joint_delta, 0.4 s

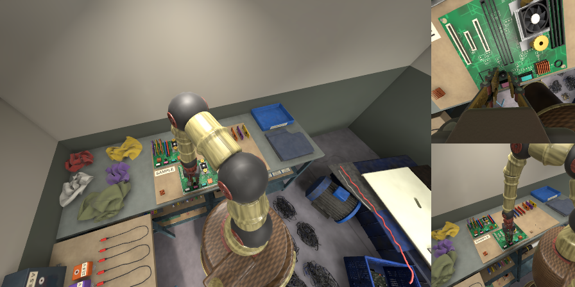R joints 1 21 50 101 0 8 37, 440 -6 54, 0 0 -100, -63 -78 0, 22. Torso joints 412. Base. Camera 36 145 1044, 46 -37 -81, -63 -78 0

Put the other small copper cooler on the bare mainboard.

R431486473495496546739522
